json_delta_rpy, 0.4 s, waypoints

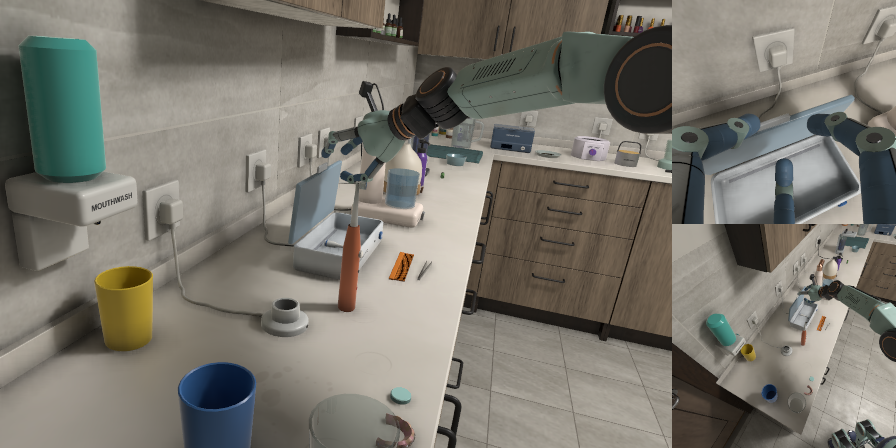R 849 108 1039, 76 33 -56, 9 -91 -42, 49, tips 0 -33 147, 28 16 146, -27 16 147. Camera 3 549 1240, 84 -44 -33, -44 -90 7

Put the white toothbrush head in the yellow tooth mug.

{"arm": {"position": {"x": -77.3, "y": -48.9, "z": -49.1}, "rotation": {"roll": -7.4, "pitch": 17.0, "yaw": 2.5}, "grip": 0.35, "thumb": {"thumb_x": 0.0, "thumb_y": 0.2, "thumb_z": 0.2}, "index": {"index_x": 0.3, "index_y": 0.1, "index_z": 0.1}, "middle": {"middle_x": -0.9, "middle_y": 0.1, "middle_z": 0.0}}}
